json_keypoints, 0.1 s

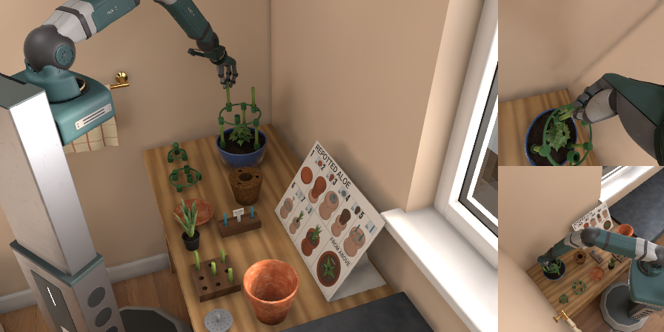R 739 13 316, -3 2 -100, 100 -4 -3, 4, tips 15 37 125, 21 56 126, 3 55 126. Base. Camera -568 -1023 1164, 65 47 -60, 57 -82 -3
{"arm": {"points": [743.1, 9.9, 435.6, 727.3, 13.1, 316.1, 751.3, 12.2, 315.3], "thumb": [15.5, 36.7, 125.3], "index": [21.4, 56.1, 125.7], "middle": [3.4, 55.2, 125.8]}, "base": [0.0, 0.0, 0.000]}

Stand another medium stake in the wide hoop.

{"arm": {"points": [742.3, 9.5, 422.5, 728.7, 12.6, 302.9, 748.7, 12.0, 302.3], "thumb": [15.3, 41.2, 124.2], "index": [21.2, 54.6, 125.0], "middle": [3.7, 52.5, 124.6]}}
